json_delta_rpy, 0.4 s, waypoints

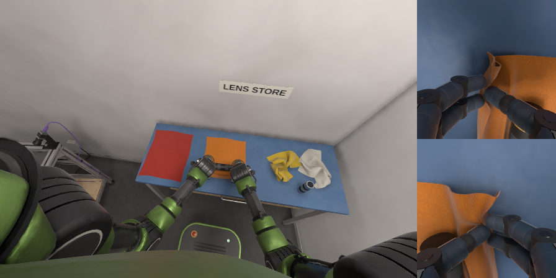R 440 -78 871, -3 1 -100, -100 -1 3, 0, tips 0 -5 143, 12 7 145, -12 7 145. L 438 76 871, -5 0 -100, 100 1 -5, 0, tips 0 7 142, 12 -9 145, -12 -8 145. Base. Camera 100 11 1818, 51 9 -86, 17 -99 0

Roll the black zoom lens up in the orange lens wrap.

{"right": {"position": {"x": 14.4, "y": -0.5, "z": 26.1}, "rotation": {"roll": -0.4, "pitch": 6.5, "yaw": -1.0}, "thumb": {"thumb_x": 0.0, "thumb_y": 11.6, "thumb_z": -6.2}, "index": {"index_x": 0.0, "index_y": -9.2, "index_z": -4.1}, "middle": {"middle_x": 0.0, "middle_y": -9.7, "middle_z": -4.4}}, "left": {"position": {"x": 14.9, "y": 0.0, "z": 24.9}, "rotation": {"roll": 0.2, "pitch": 5.5, "yaw": 1.0}, "thumb": {"thumb_x": 0.0, "thumb_y": -9.5, "thumb_z": -4.2}, "index": {"index_x": 0.0, "index_y": 10.0, "index_z": -4.0}, "middle": {"middle_x": 0.0, "middle_y": 10.1, "middle_z": -4.0}}, "base": {"forward": -0.1, "left": 0.0, "turn_left": 0.0}}
